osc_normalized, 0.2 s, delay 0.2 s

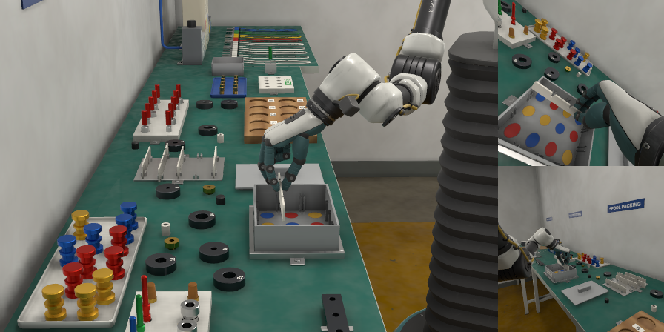R 589 -366 87, 8 -7 -99, 42 -90 10, 0, tips 15 40 124, 24 54 125, 6 53 126, -10 42 56, -22 42 51. Base. Camera 1681 34 551, -86 -37 -35, -39 92 0

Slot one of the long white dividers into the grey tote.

[0.004, 0.008, -0.031, -0.013, 0.035, 0.000, 1.00, 0.000, 0.000, 0.000, 0.000, 0.000, 0.000, 0.000, 0.000, 0.000, 0.000, 0.000, 0.000, 0.000, 0.000, 0.000, 0.000, 0.000, 0.000]
